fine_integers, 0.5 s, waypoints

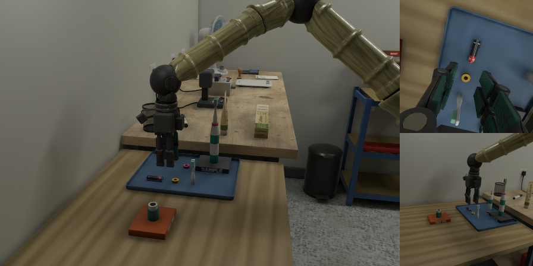R 814 -315 88, 0 0 -100, -27 -96 0, 40. Camera 793 611 514, -8 -93 -35, -100 8 1
81394,-31548,8768,-31104,4206,74,3956

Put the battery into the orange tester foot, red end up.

82075,-32873,5626,-31161,4240,-32,3956
